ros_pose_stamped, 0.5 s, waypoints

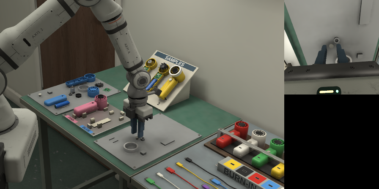R 255 -460 32, 0 0 -100, -75 -66 0, 25. Base. Camera -1230 -451 942, 89 -1 -45, 0 -100 2
pose: {position: {x: 0.2545, y: -0.4598, z: 0.0321}, orientation: {x: 0.911, y: -0.412, z: 0.001, w: 0.001}}
gripper: {position: 0.0250}
base: {forward: 0.0000, left: 0.0000, turn_left: 0.000}

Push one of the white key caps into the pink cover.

pose: {position: {x: 0.2546, y: -0.4595, z: 0.0200}, orientation: {x: 0.911, y: -0.412, z: 0.001, w: 0.001}}
